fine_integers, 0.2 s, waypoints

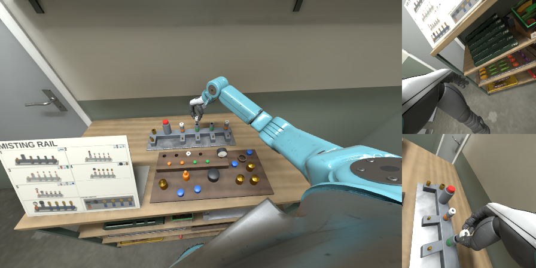R 611 -300 997, -1 0 -100, 96 30 -1, 13, tips 15 32 125, 24 60 125, 6 61 125. L 150 400 754, 0 0 -100, -100 0 0, 96, tips 15 12 123, 21 -106 124, 4 -106 125. Base. Head -30 46. Camera 115 -40 1440, 61 -35 -71, -50 -87 0
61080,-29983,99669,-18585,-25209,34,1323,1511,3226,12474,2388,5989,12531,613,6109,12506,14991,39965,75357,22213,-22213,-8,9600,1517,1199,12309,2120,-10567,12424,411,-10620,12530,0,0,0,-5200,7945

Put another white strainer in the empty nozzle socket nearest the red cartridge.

61606,-30286,98934,-18673,-25277,18,129,1710,4330,12173,2290,5495,12432,640,5531,12342,14927,39963,75374,22213,-22215,0,9600,1516,1198,12310,2120,-10567,12424,411,-10620,12530,-31,6,-2,-5198,7945
